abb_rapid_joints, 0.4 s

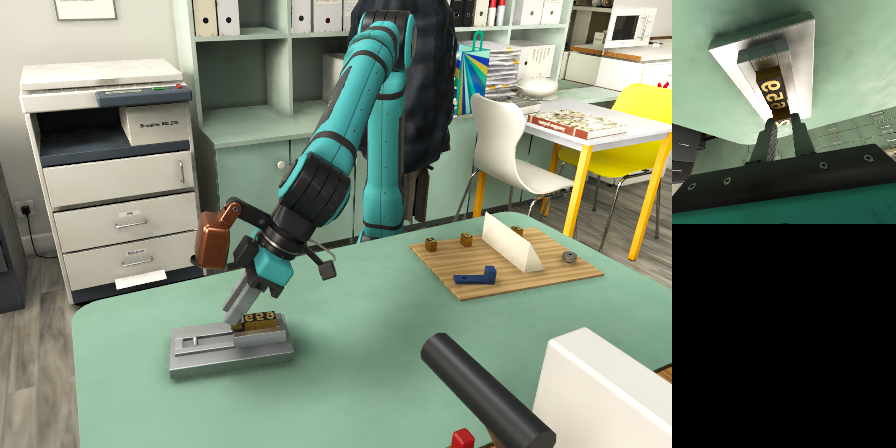R joints 53 7 103 -36 57 77, 401 -638 892, -23 -52 -82, 91 -41 0, 21. Camera 1015 -931 1353, -71 56 -43, 62 79 1
MoveAbsJ [53.2,7.2,102.8,-36.0,57.1,77.4], vmax, fine, tool0;
g_MoveTo 21.0;

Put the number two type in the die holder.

MoveAbsJ [53.0,7.5,104.0,-36.6,56.1,78.6], vmax, fine, tool0;
g_MoveTo 12.0;
